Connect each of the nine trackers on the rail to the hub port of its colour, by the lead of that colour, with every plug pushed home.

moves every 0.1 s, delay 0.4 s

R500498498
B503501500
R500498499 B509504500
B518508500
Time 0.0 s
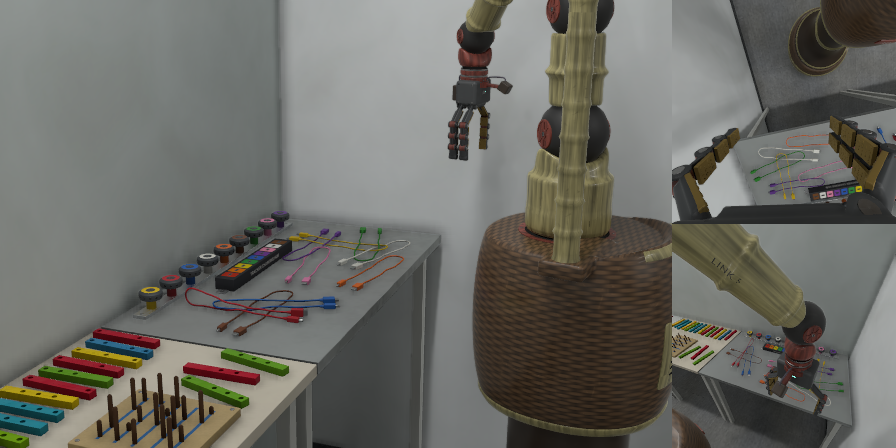C517 R583616779500600499448500415132e605481700

B527512500
B534514500
B538516500
B539517500
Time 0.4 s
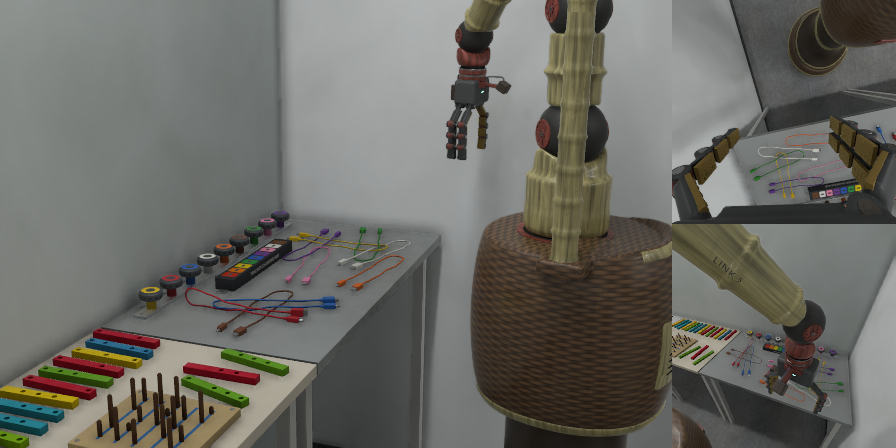C517 R581616779500600499448499415132e603481700

B537516500
B533514500
B526511500
B518508500
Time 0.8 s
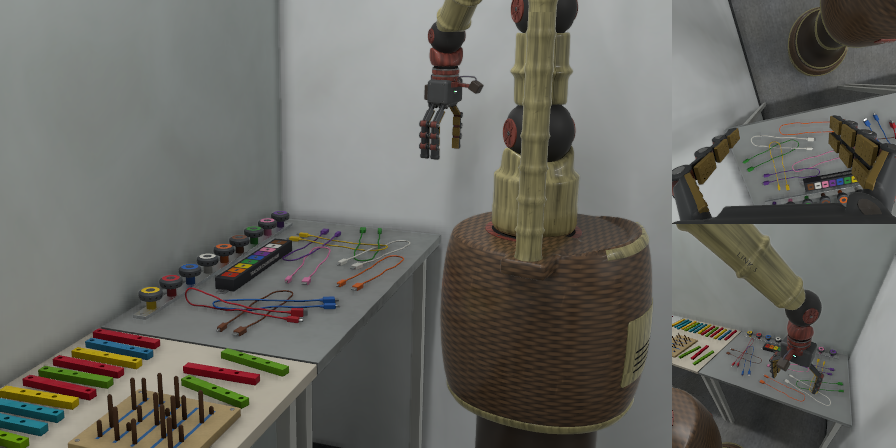C517 R564616782500600499448500415132e589481703

B509504500
hold
hold
hold
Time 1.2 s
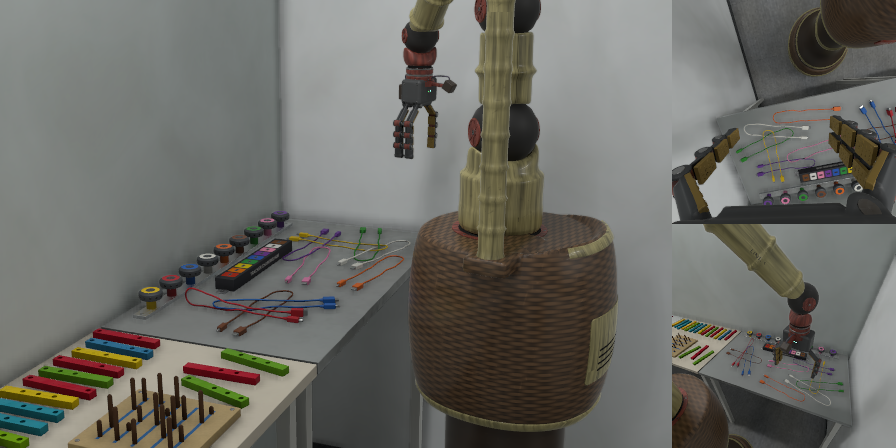C517 R551616784500600499448500415132e574480705

hold
hold
hold
hold
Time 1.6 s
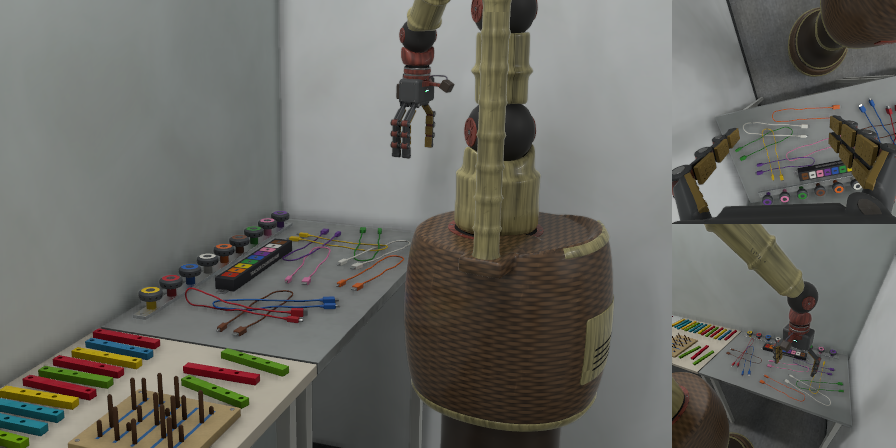C517 R550615784500600499448500415132e572480705

hold
R494499491500501500460
R486500483500502500460
R475503471501507501460
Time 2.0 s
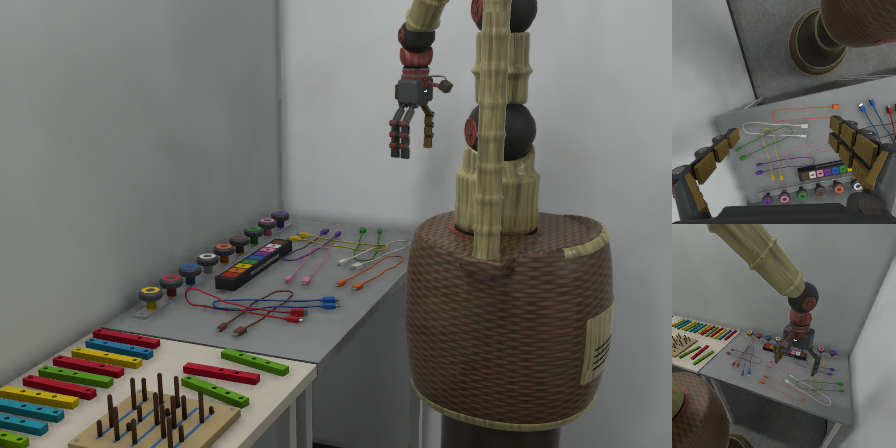C517 R549616784500600499448500415132e571481705

R468506463501513502500
R466510460501519502500
R468513462502524503460
R471514466502528504460
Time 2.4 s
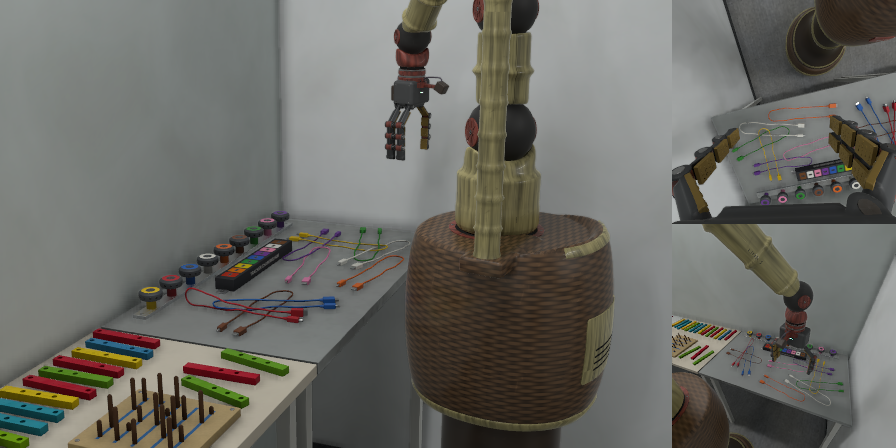C517 R546616780500600500446500416132e571480703

R474513468502529504460
R476513470502528503460
R476513471503527503460
R477513472503526502460
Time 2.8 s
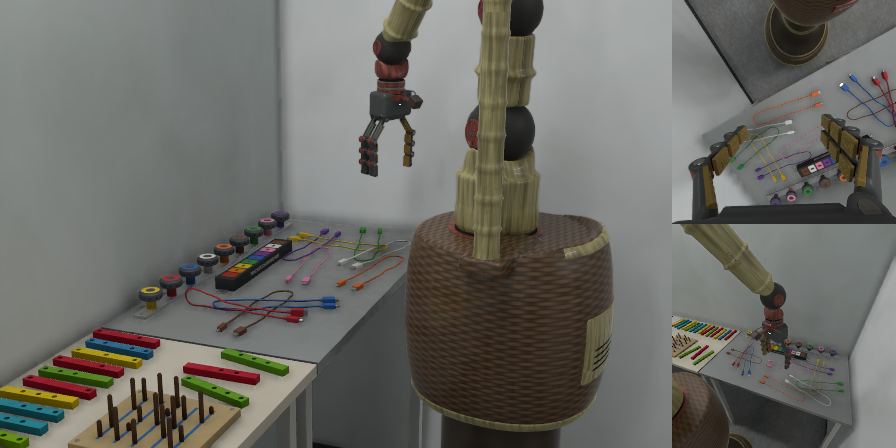C517 R532621764499600504423501436109e568479696

R478512474502525502460
R479512475502524501460
R479512476502524501463
R479512477502523501500
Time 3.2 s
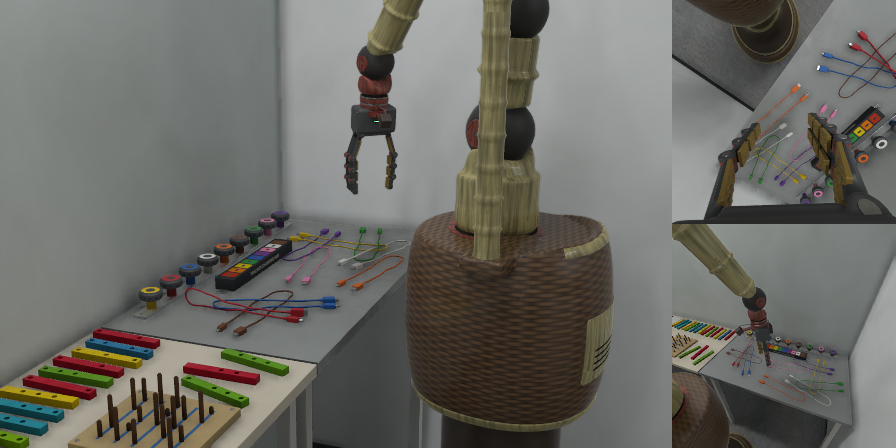C517 R523627753498600508406500467076e565479691

R480512477503523501500
R480512476503524501500
R479513475502525500500
R478514475502526500500
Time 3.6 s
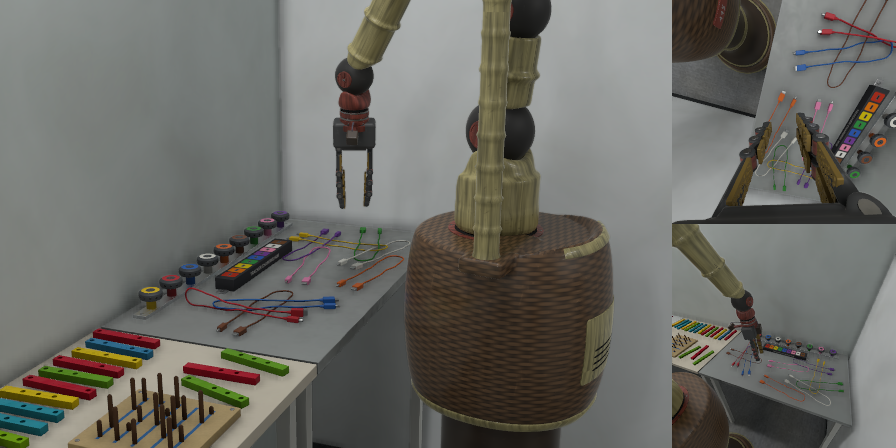C517 R512633741501599513400501507035e560481689

R476515474502527499500
R474516473502529499500
R473517471502531499500
R473518470502532498500
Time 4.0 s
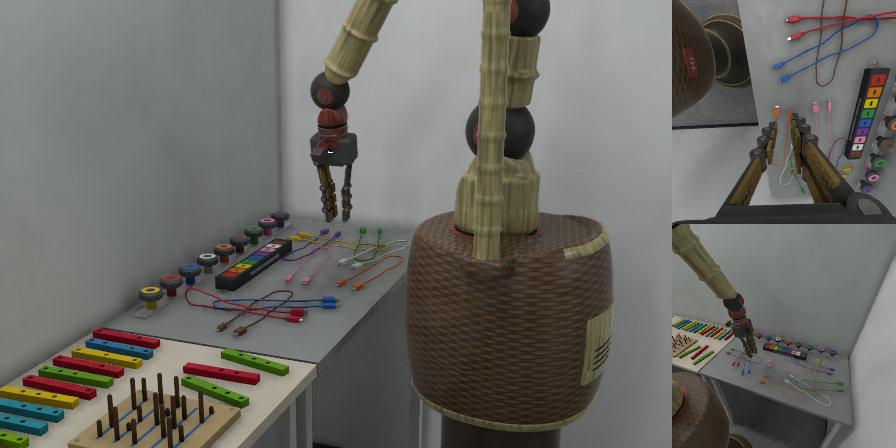C517 R503639731507598516409500540021e552485688

R472520470502532498500
R470525468501531498500
R469530468501528498500
R474536472500520499500
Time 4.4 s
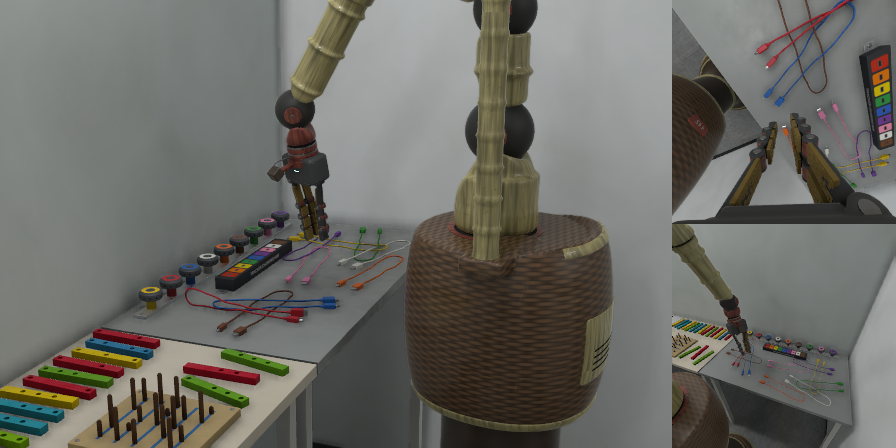C517 R492646719517597516434500575021e538492687

R481539479499512500500
R491533488499506501500
R497522496
R500511500
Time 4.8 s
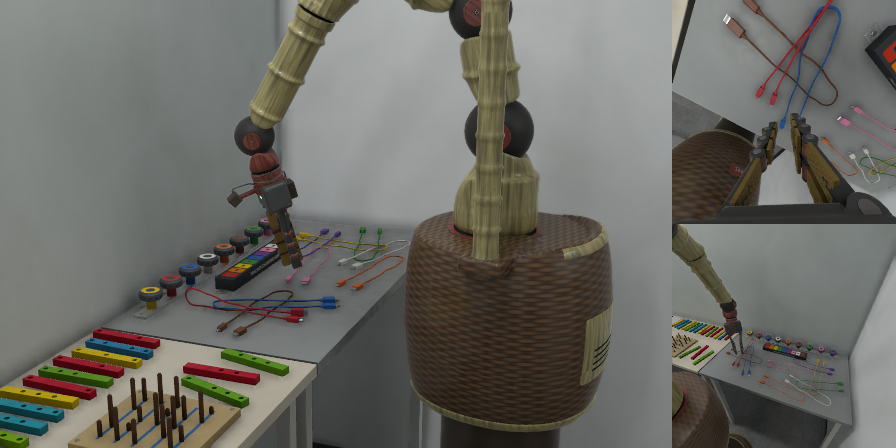C517 R479658706527596509470499595021e520503686

hold
R501500501
hold
hold
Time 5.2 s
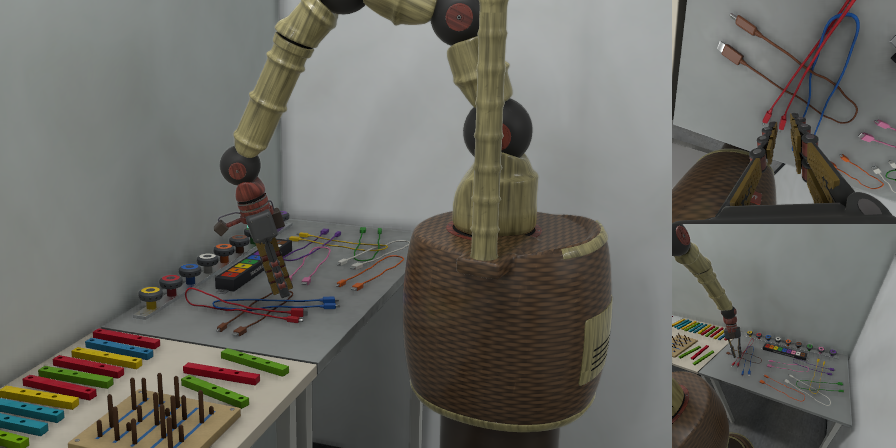C517 R474671701528596507478500597021e509514685

hold
hold
hold
R502497500
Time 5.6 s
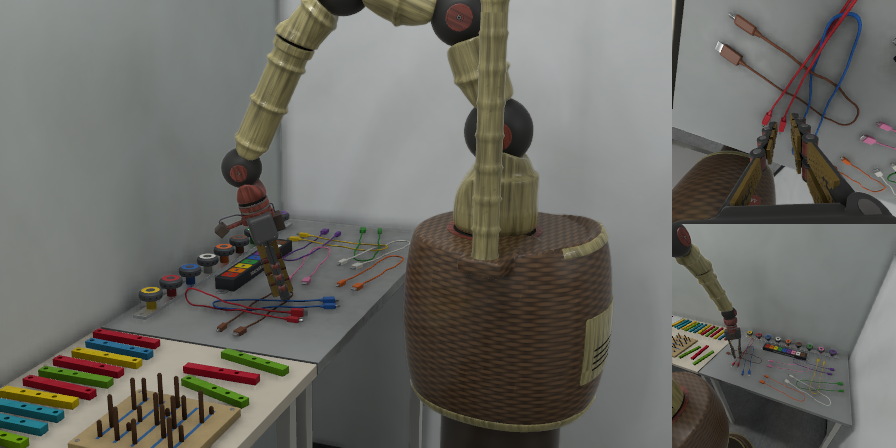C517 R474672701527596507477500597021e509515686

R503496501
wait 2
R501499500
hold
R501499500500500500497
hold
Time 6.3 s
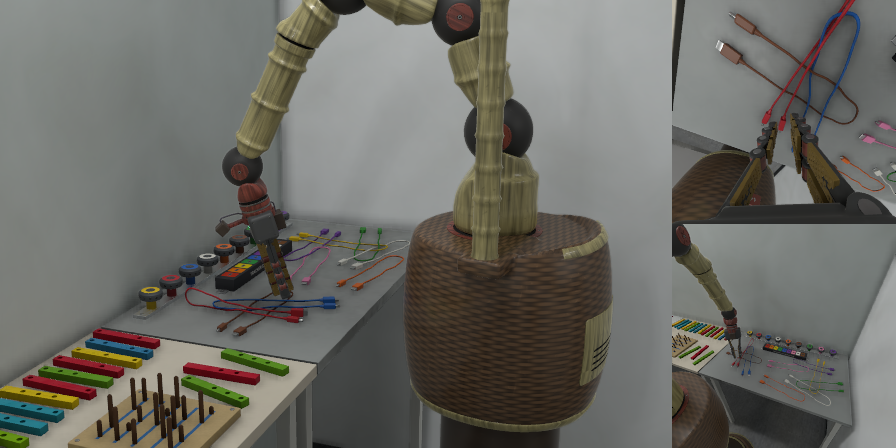C517 R475671702527596507477500597021e509514686

R503498500
R508498500
R514499499
R521499499500499500500
R525500499
R526501499
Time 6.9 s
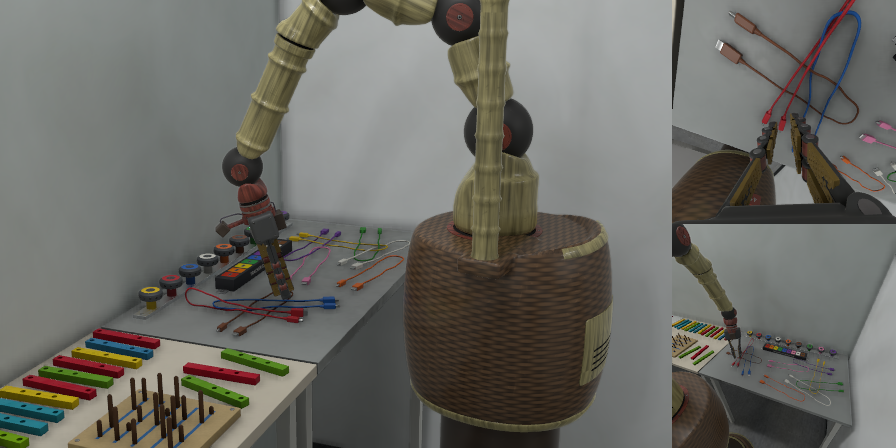C517 R475671701527596507477500597021e509514686

R527502498
R527502498500499500500
R525504498
R519508499
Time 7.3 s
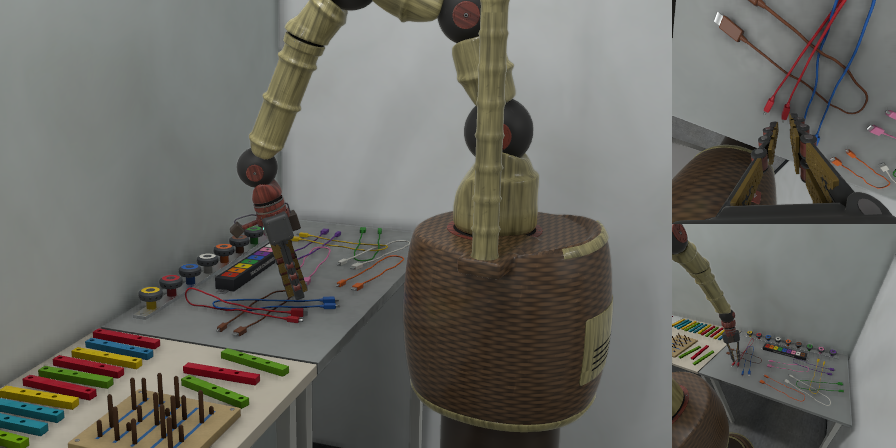C517 R484672701527596507476500597018e512512685

R513513500
R506515500
R502514500
R501510500
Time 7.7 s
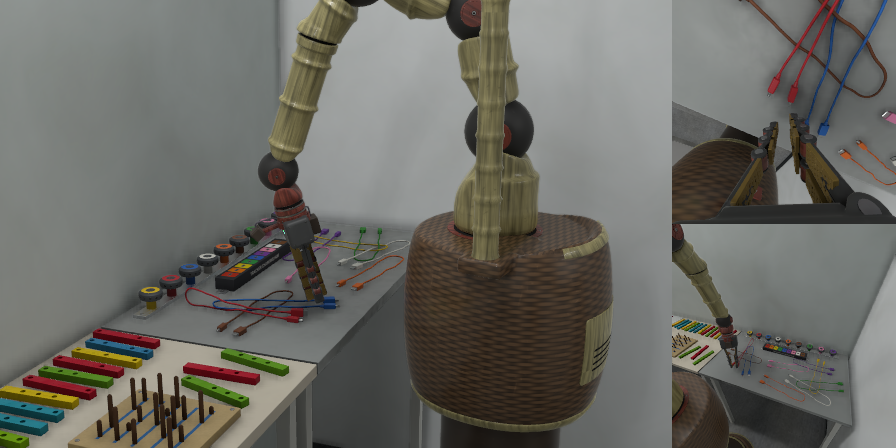C517 R494674700527596507476500597018e516511686

R499506501500500501500
R494501501
R489499501
R486498501
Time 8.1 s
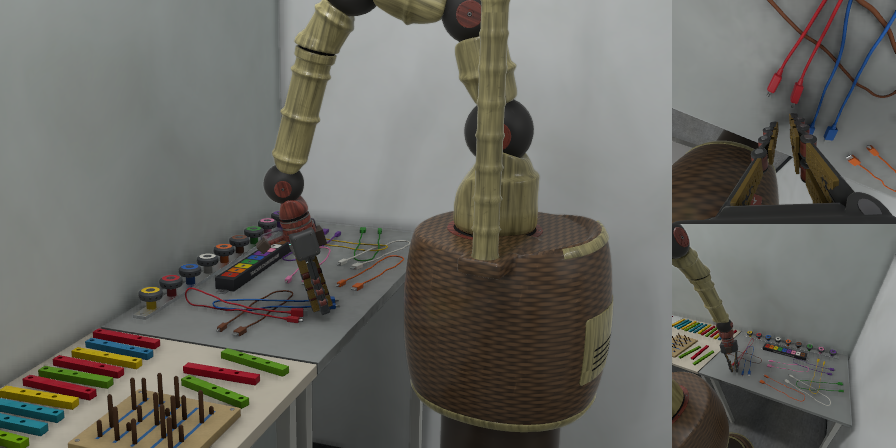C517 R496679700527596507476500597018e514515687

R487499501
R487499501
R487498501
R487498501
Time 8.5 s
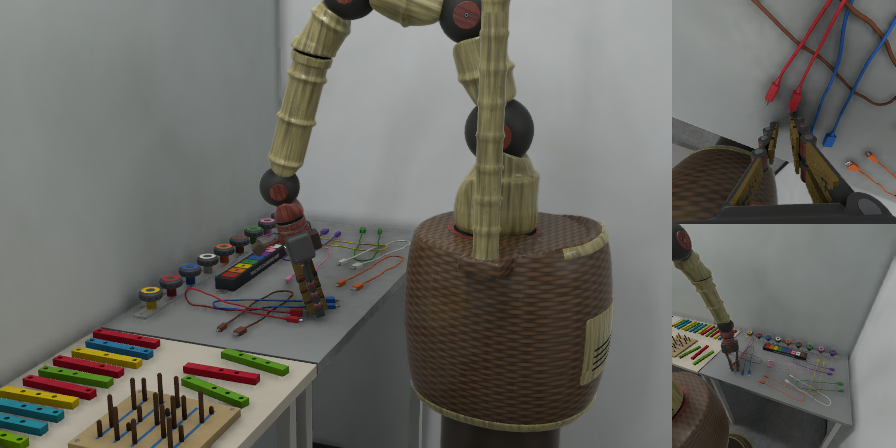C517 R493681700527596507476500597018e512517687

R487498502
R488499502
R487499501
R488498501
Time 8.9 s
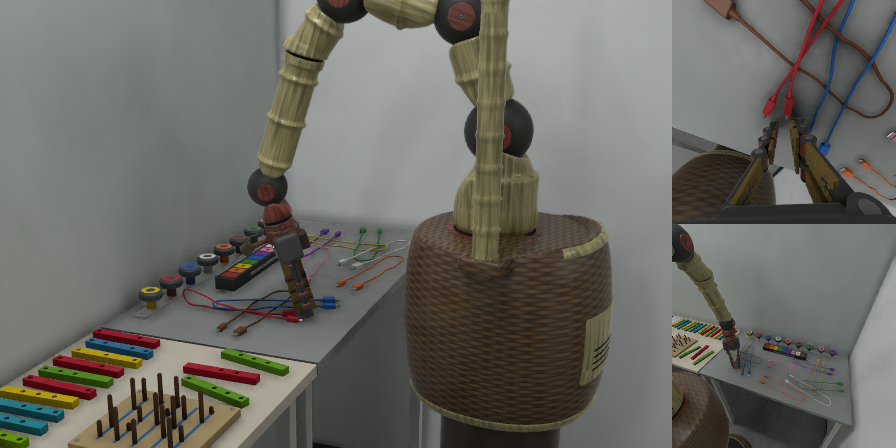C517 R486681701527596507476500597018e509518687

R490498501
R494498501
hold
hold
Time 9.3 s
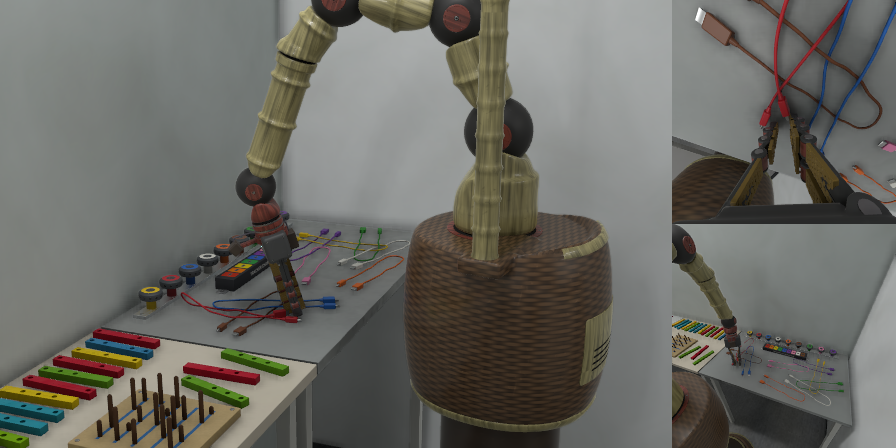C517 R481681701527596507476500597018e507520687

hold
hold
hold
hold
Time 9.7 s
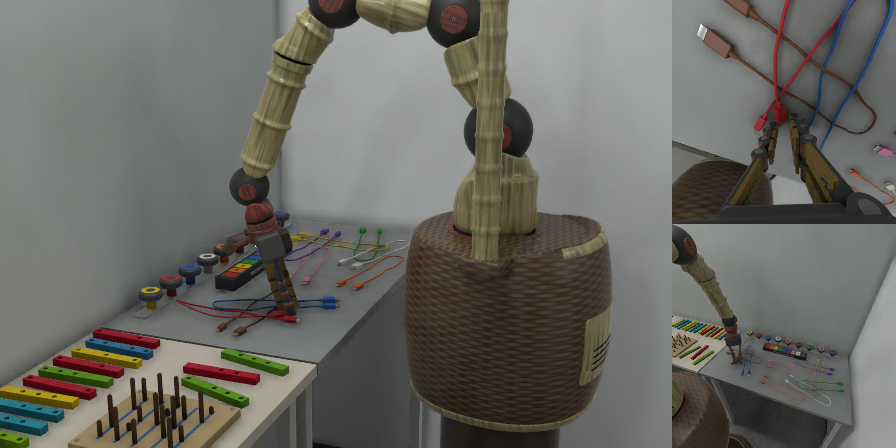C517 R478681701527596507476500597018e506521687

hold
hold
hold
R501490501500500500511
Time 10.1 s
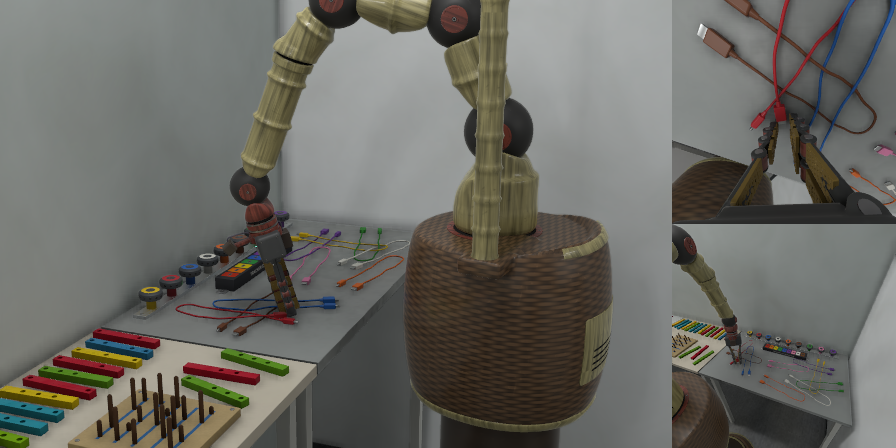C517 R478681701527596507476500597018e506521687

R501479502
R502464505499499502500
R504454509499498503500
R504447517499497506500
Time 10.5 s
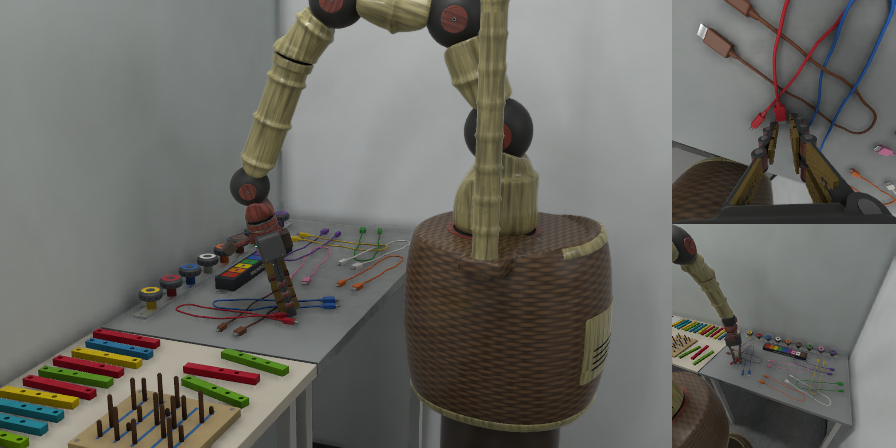C517 R478681701527596507476500597018e506521687

R506448525498497508500
R509457537497496509500
R510469546497496508500
R509481549498497507500
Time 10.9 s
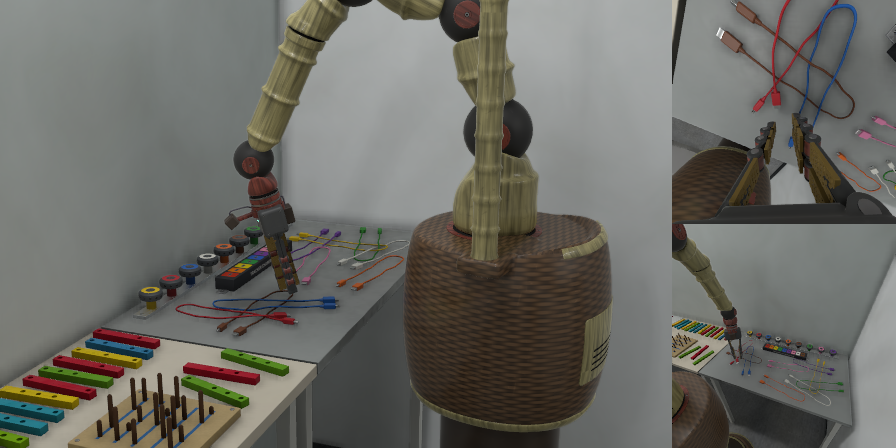C517 R478666704523597507474500597029e514511686

R508488546498497505500
R507493536499498503500
R505495524
R503497512
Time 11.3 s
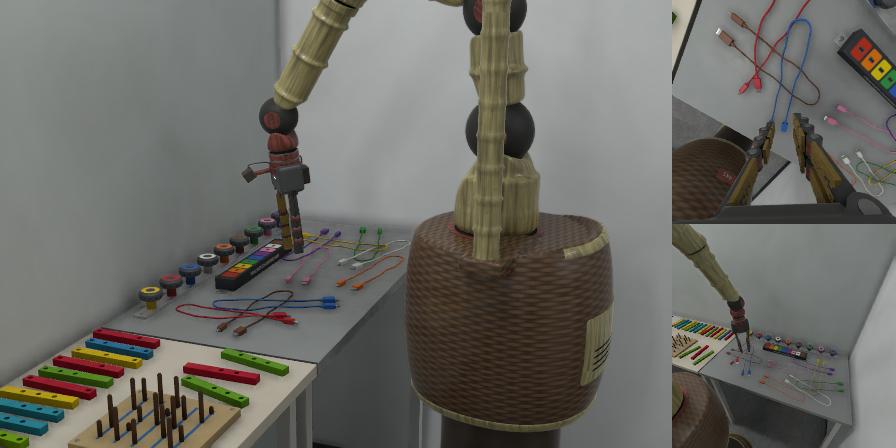C517 R481650720510599503469500595029e531498691

hold
hold
hold
hold
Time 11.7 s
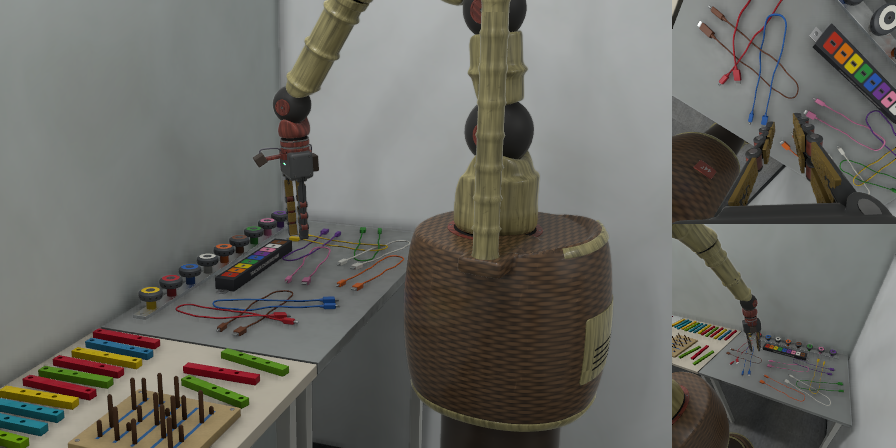C517 R483648734506600501467501594029e535496698

hold
B500503500
B498512500
B495524500
B493535500
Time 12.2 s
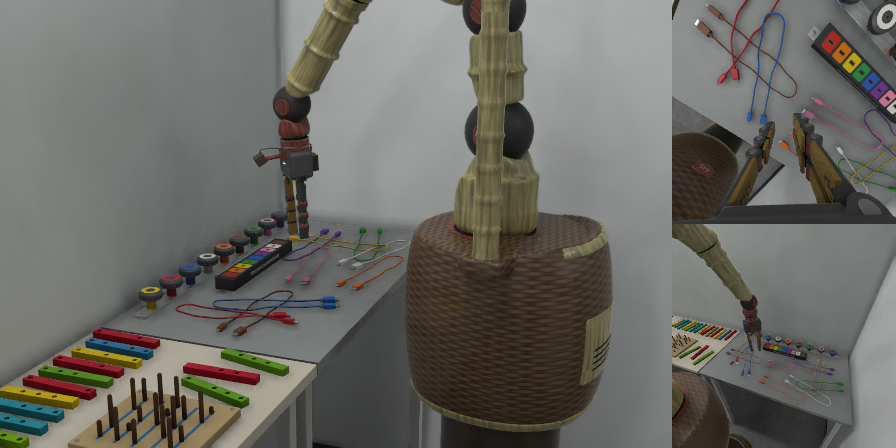C517 R483648734506600502467500594029e535496698

B492544500
B491550500
B490551500
B491547500
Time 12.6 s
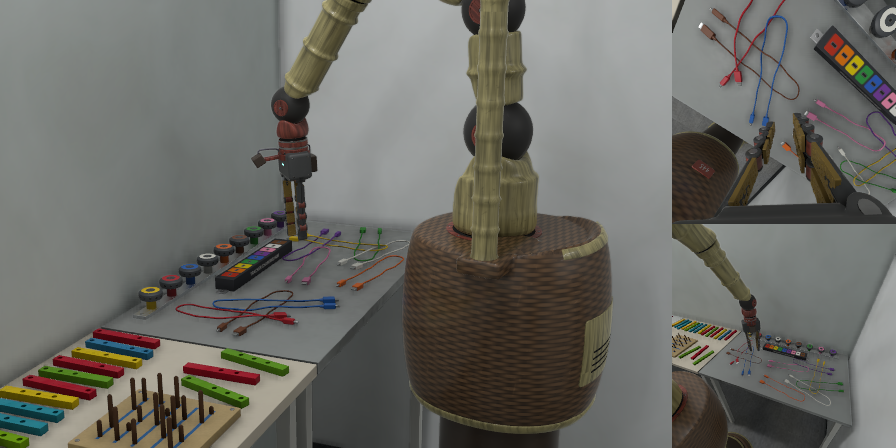C517 R482648731506600501467501594029e534496693

R502499502500500501500 B492540501
B494531501
B496519500
hold
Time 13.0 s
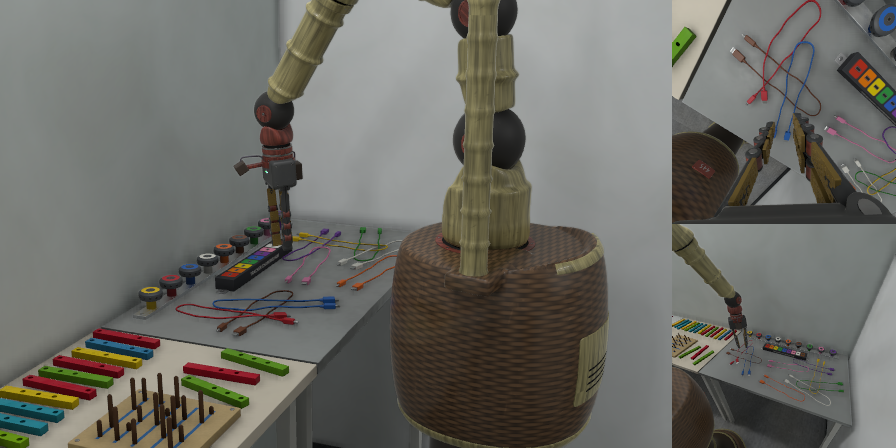C517 R475648713506600502467500594029e526496675

hold
R502498501
hold
hold
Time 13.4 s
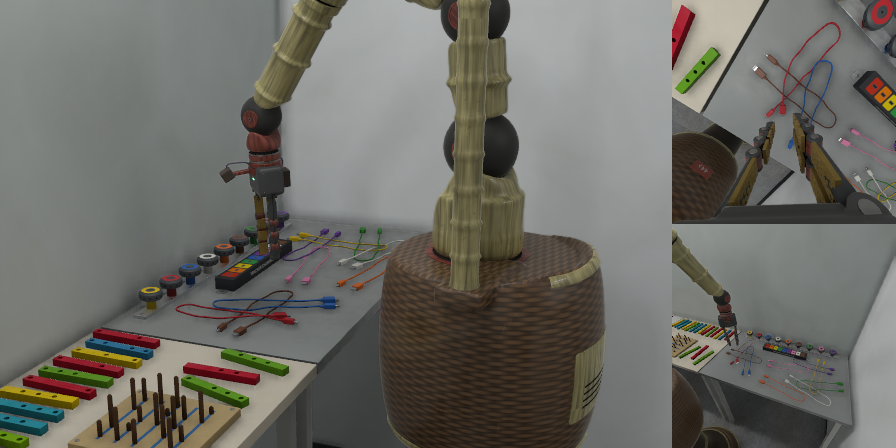C517 R470648698505600502467500594029e522496662

hold
hold
hold
R502506501
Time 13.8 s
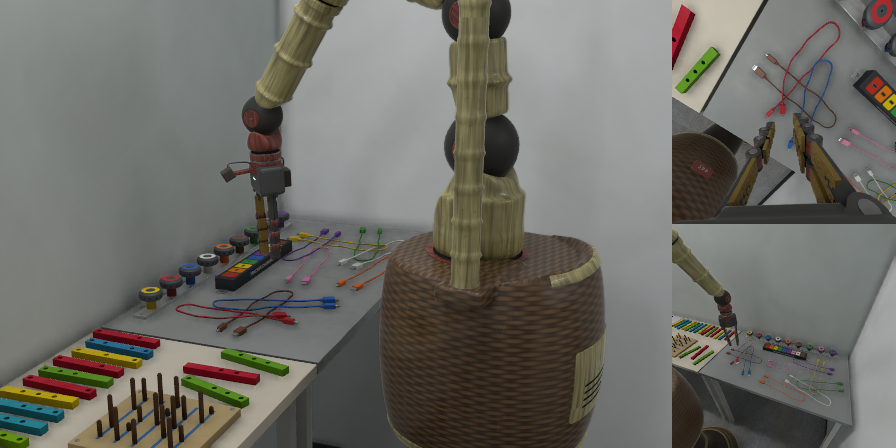C517 R470648698505600502467500594029e522496662

R501515500
R501527500
R500534501
R502539500
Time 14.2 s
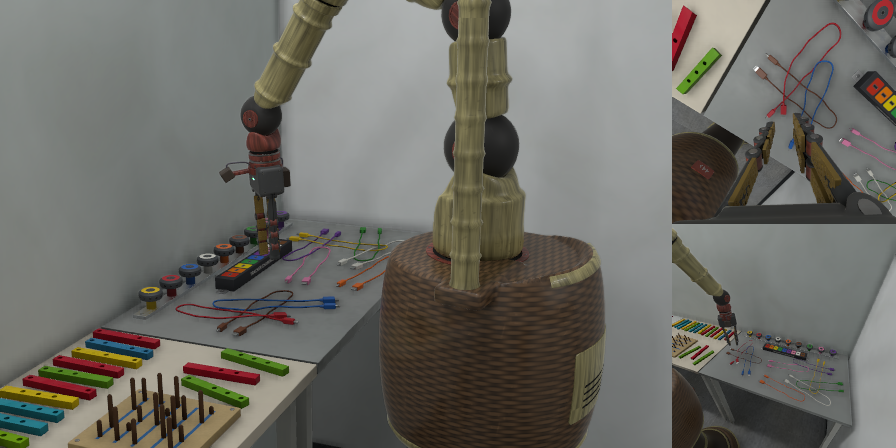C517 R469648698505600502467500594029e522496662

R502537500
R502528499
R501518500
R501508500
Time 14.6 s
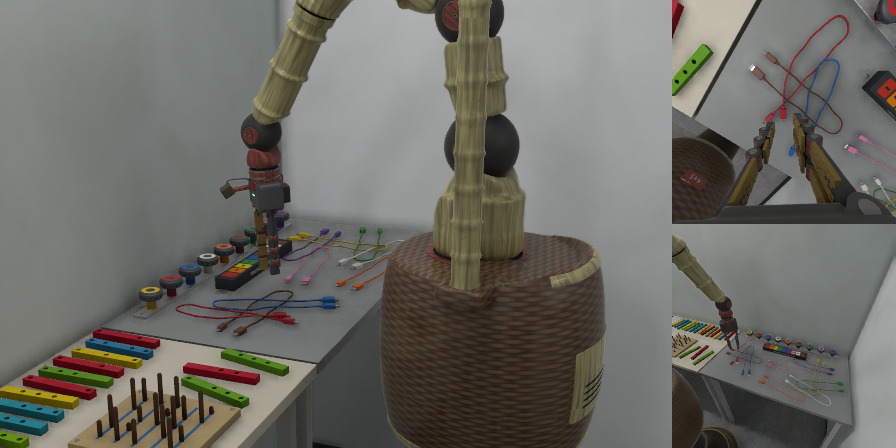C517 R469658698506600502467500594029e516502665

R502503500
hold
hold
R501499500500500500495
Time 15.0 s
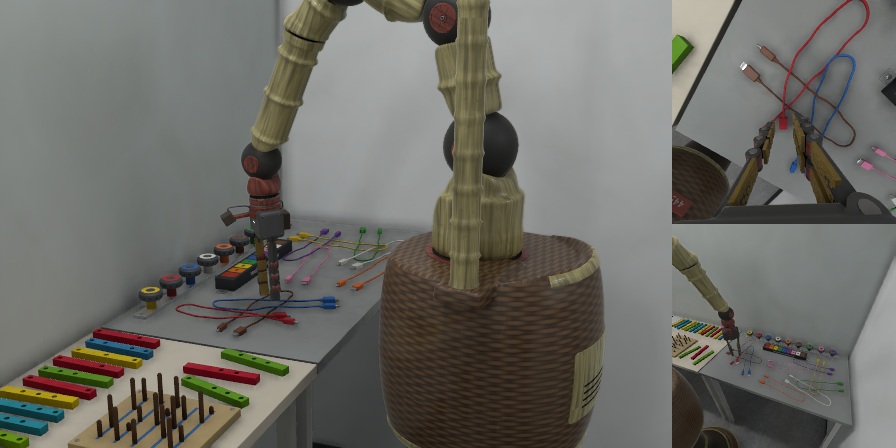C517 R469671698506600502467500594029e510510669

hold
hold
hold
hold
hold
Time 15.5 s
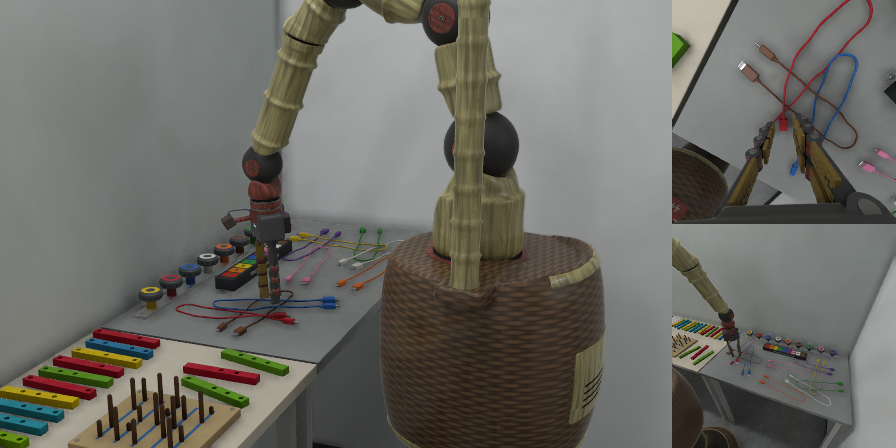C517 R469672698505600502467500594029e509511670

R504498501
R508498503500501499500
R513499505501502497500
R517501507501503496500
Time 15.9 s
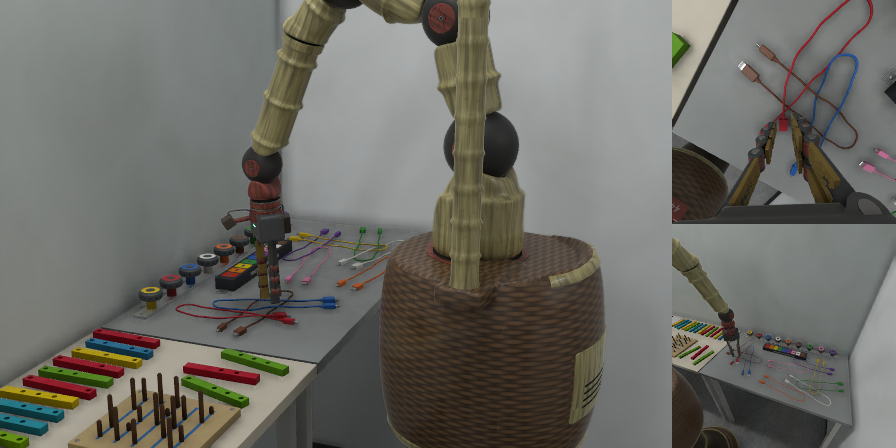C517 R469672698505600502467500594024e509511670

R520502508501503496500
R521503508501503496500
R519507507501502496500
R515512506501502497500
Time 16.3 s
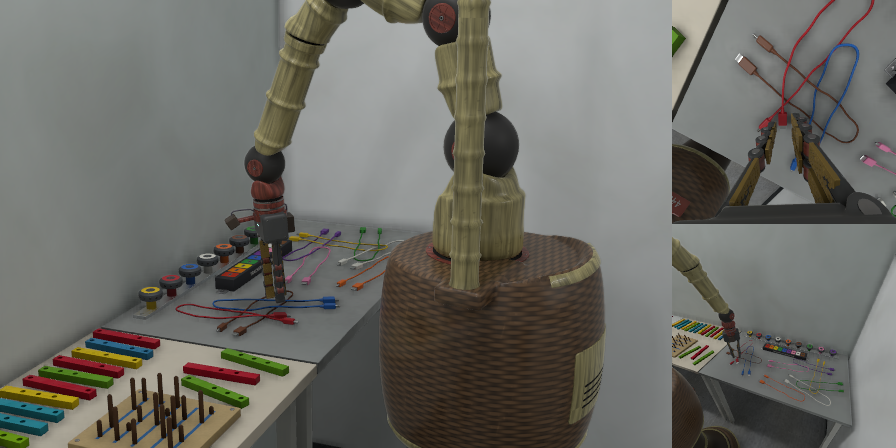C517 R473672699508600503468500595024e510511670

R510516504501501498500
R505517502
R502515500
R501510500
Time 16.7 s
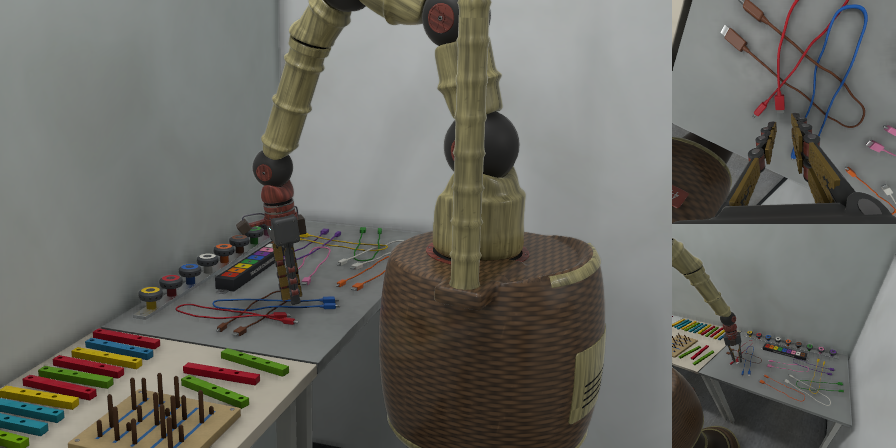C517 R481675702514599503472501596024e511512673

R501505498
R502504496
R502504495
R503504493
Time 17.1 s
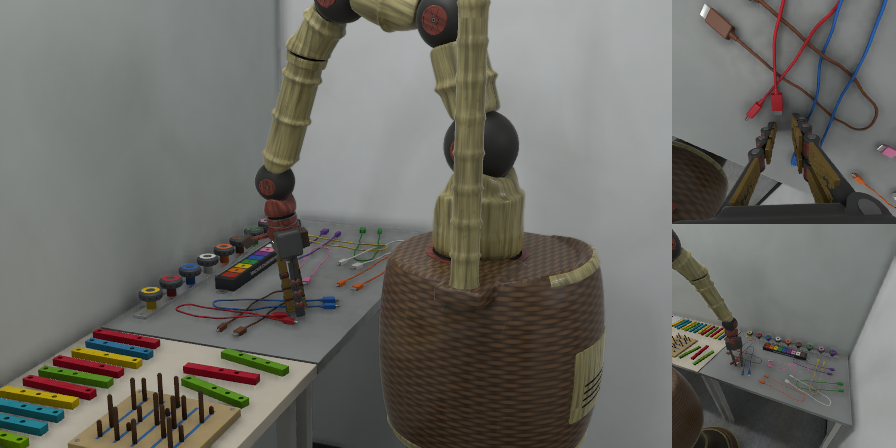C517 R482682703515599504473500596024e508518676

R500504492
R495504491
R490504491
R487504493
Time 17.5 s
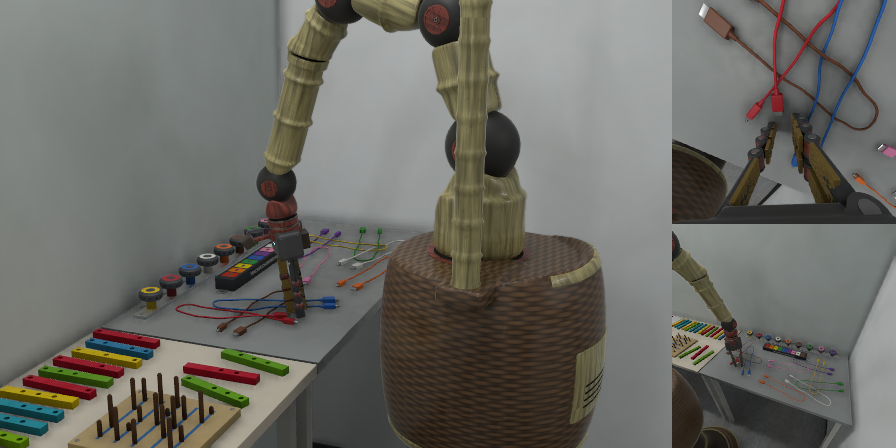C517 R482682703514599505473499596025e508518675

R486504494
R486504494
R486504494
R486504494
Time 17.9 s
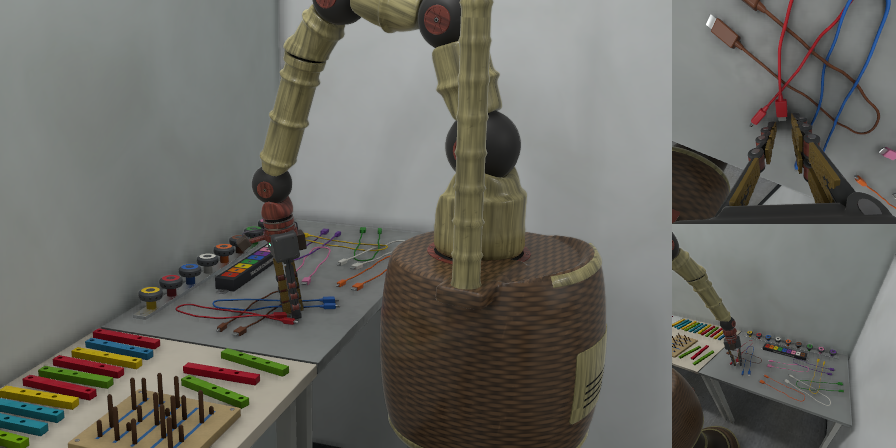C517 R480682701515599505473499596024e507518674

R486504494
R487504495
R489504496
R493504497
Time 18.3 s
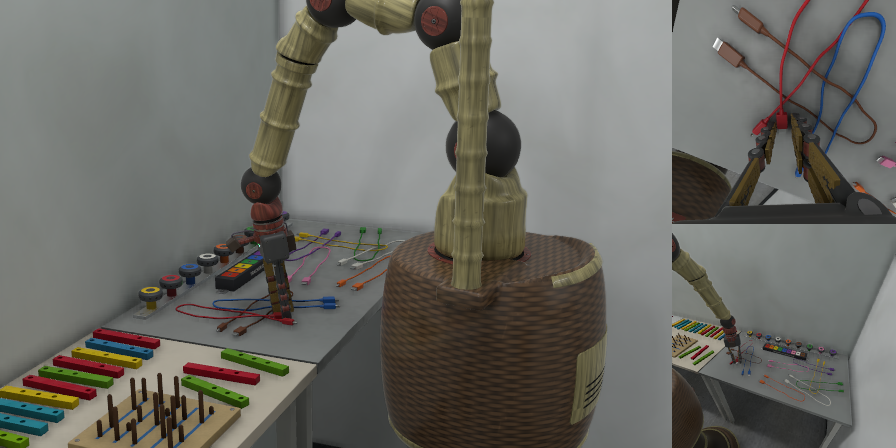C517 R475682699515599505473499596024e504520672

R497504497
hold
hold
R496503496499500500500
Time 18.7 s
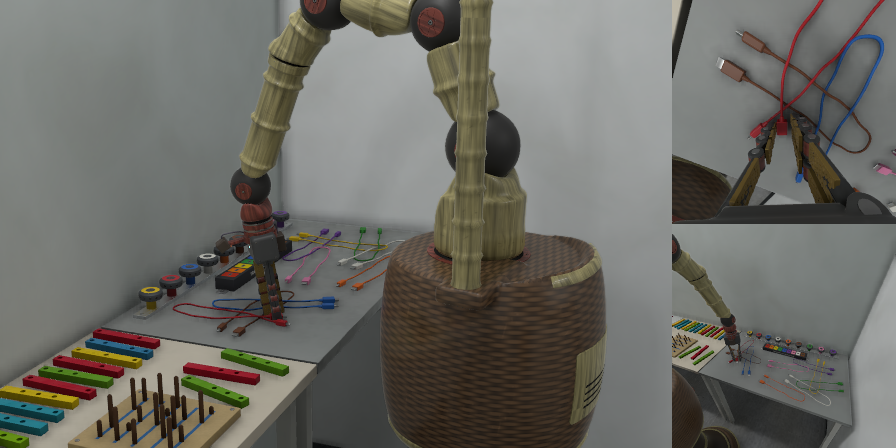C517 R470682698515599505473499596024e501521671

R493502495499501501500
R492501495498502501500
R494500496498501501476
R496500498499500500500
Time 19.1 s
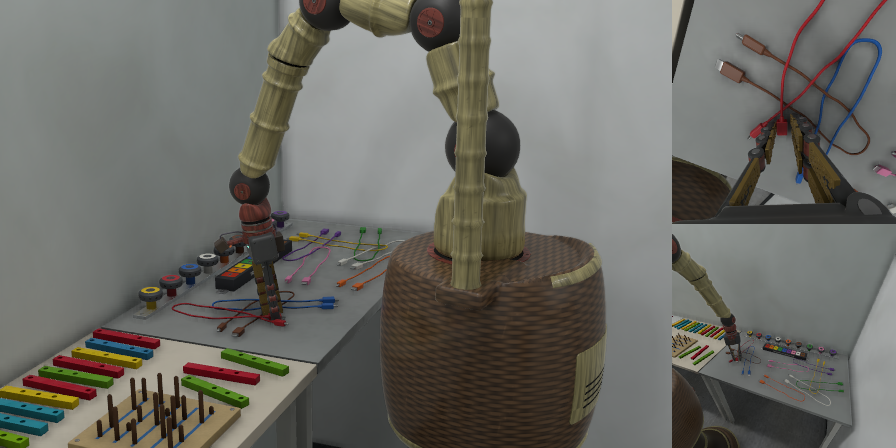C517 R469682698515599505473499596024e501521671

hold
hold
hold
hold
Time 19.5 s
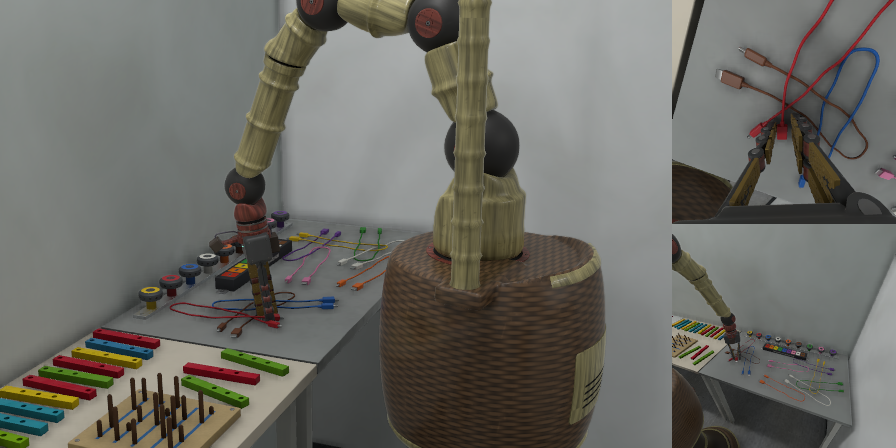C517 R467682697514599504476500597024e500521671

hold
hold
hold
hold
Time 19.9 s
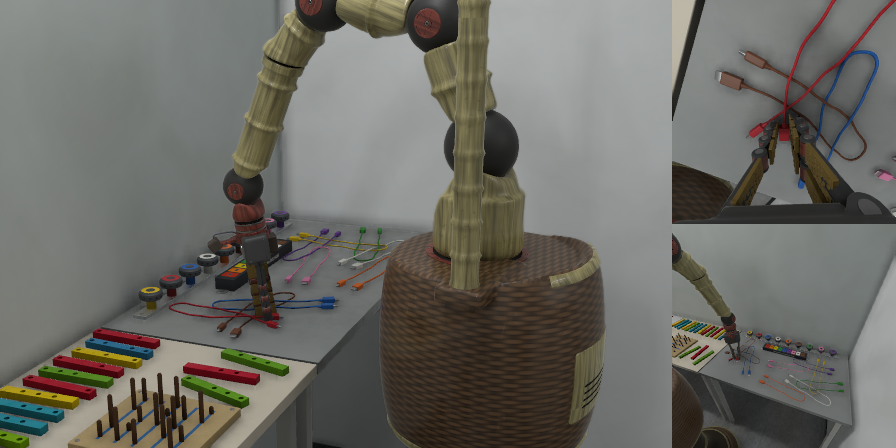C517 R466682697514599504476500597017e500521670

R501498500500500500500
hold
hold
hold
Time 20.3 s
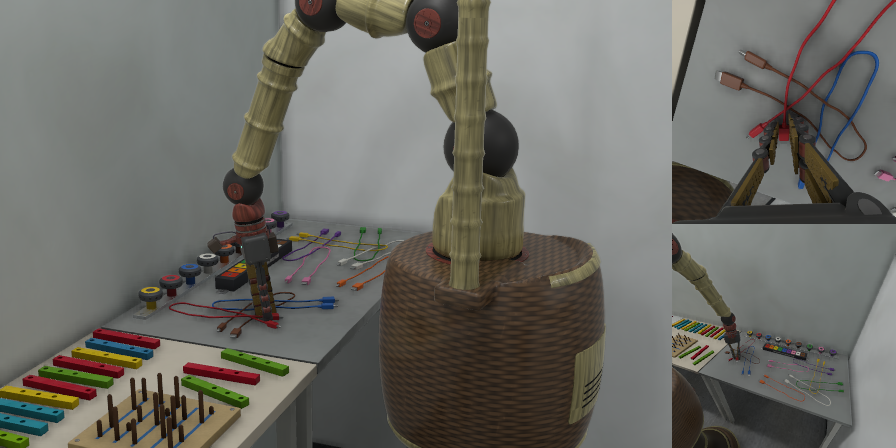C517 R466682697514599504475500597016e500521670

R501498500500500500510
R501499500500500500506
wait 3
R501499501
hold
R502498500
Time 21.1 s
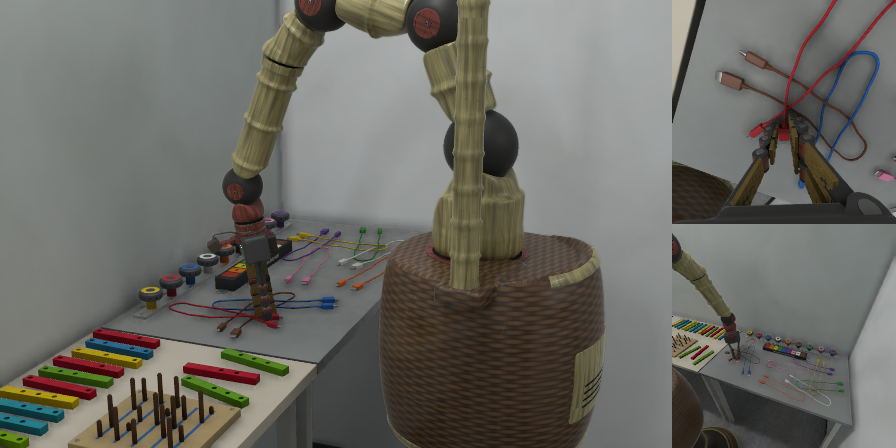C517 R466682696515599504475500597016e500521670

R502497499500502501500
R500497499500505501500
R499499500500506500500
R500501501500504500500
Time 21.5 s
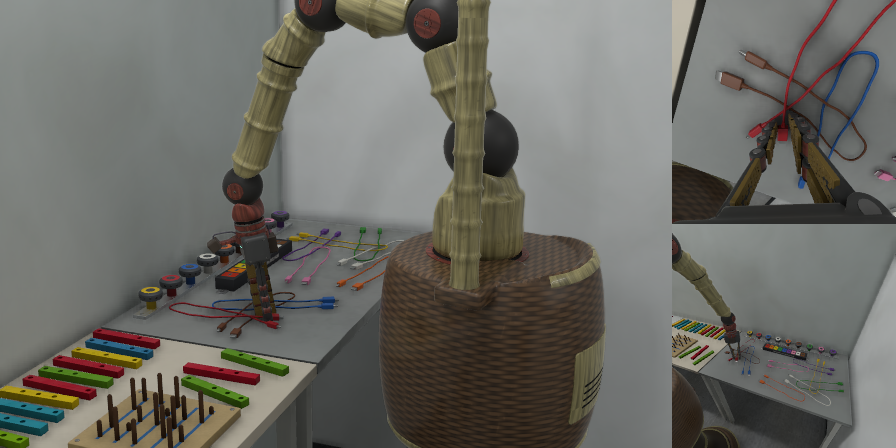C517 R466682697514599504475500597021e500521670

R501501501
hold
hold
R501500500500500500478
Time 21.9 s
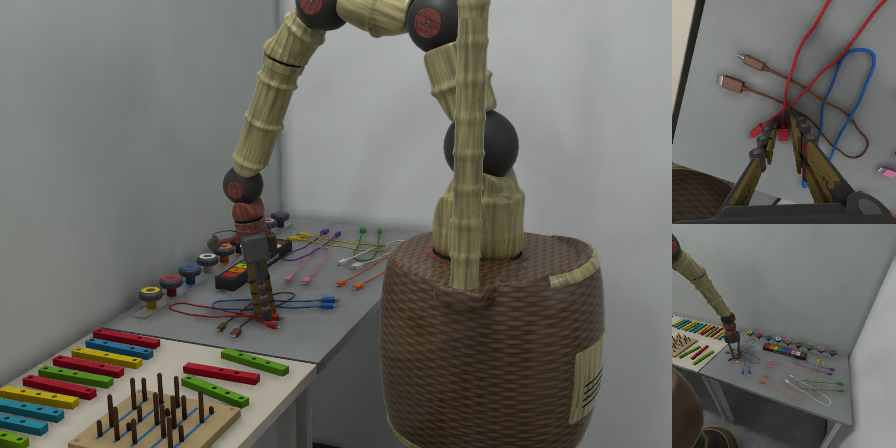C517 R466682696514599503481499598022e500521670

hold
hold
hold
hold
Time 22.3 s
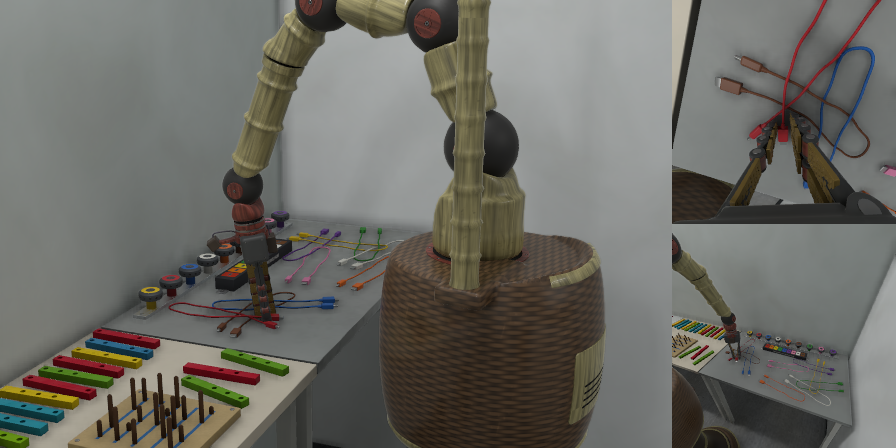C517 R465682696514599503482499598022e500521670

hold
hold
hold
hold
